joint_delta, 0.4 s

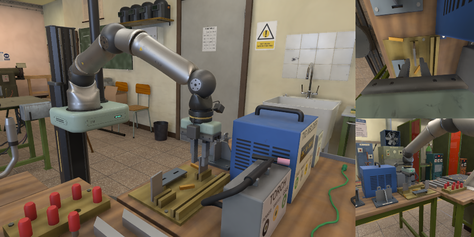R joints 11 64 20 56 -20 63 -83, 729 -28 71, 0 0 -100, 100 0 0, 25. Torso joints 460. Camera 1088 -561 354, -62 75 -24, 77 64 1

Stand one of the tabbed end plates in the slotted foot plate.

R499508498500499491501500
